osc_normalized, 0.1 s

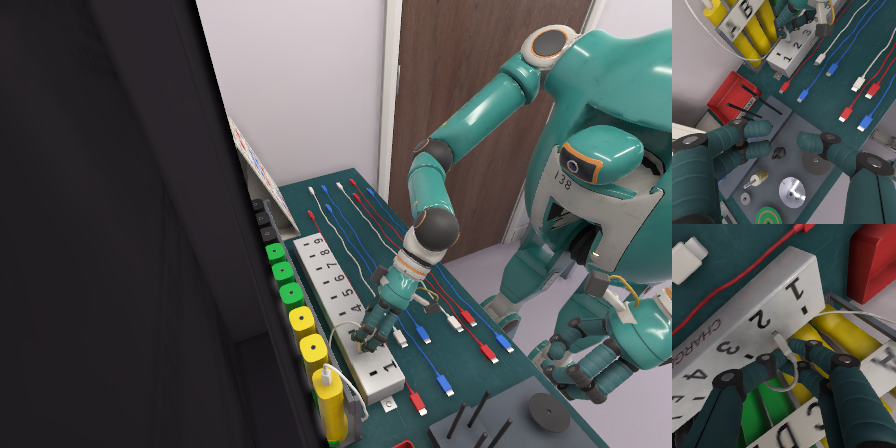R 627 -31 80, 65 7 -76, 46 76 46, 0, tips 0 -5 144, 12 12 147, -12 0 144. L 466 182 182, 49 -33 -80, -82 -48 -31, 24, tips 0 21 129, 12 -20 131, -12 -20 131. Base. Camera 808 253 633, -34 -68 -65, -88 47 -4

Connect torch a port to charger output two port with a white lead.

[-0.002, -0.001, -0.005, 0.000, 0.000, 0.000, 1.00, 0.000, 0.014, -0.013, 0.000, -0.012, -0.006, 0.000, -0.013, -0.007, 0.000, 0.000, 0.000, 0.000, 0.000, 0.000, 0.62, 0.000, 0.000, 0.000, 0.000, 0.000, 0.000, 0.000, 0.000, 0.000, 0.000, 0.000, 0.000]
